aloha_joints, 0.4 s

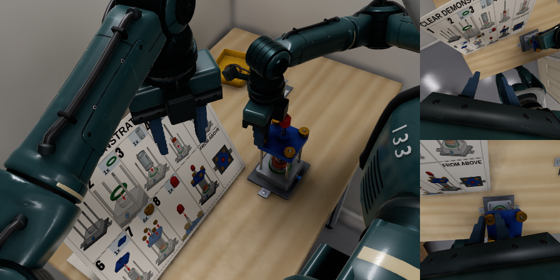R joints 64 31 -72 113 70 -101 62, 393 -90 150, 1 0 -100, 23 -97 0, 22. L joints 111 43 -81 114 114 -105 45, 365 153 388, 1 -1 -100, -50 -87 0, 44. Torso joints 496. Base. Camera 88 381 794, 46 -47 -76, -76 -64 -6
[1.943, 0.756, -1.405, 1.985, 1.995, -1.824, 0.788, 0.40, 1.110, 0.544, -1.255, 1.965, 1.215, -1.766, 1.084, 0.20, 0.496, 0.000, 0.000, 0.000]

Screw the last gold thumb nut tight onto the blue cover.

[1.944, 0.754, -1.405, 1.986, 1.995, -1.824, 0.790, 0.40, 1.113, 0.552, -1.260, 1.966, 1.230, -1.763, 2.015, 0.00, 0.496, 0.000, 0.000, 0.000]
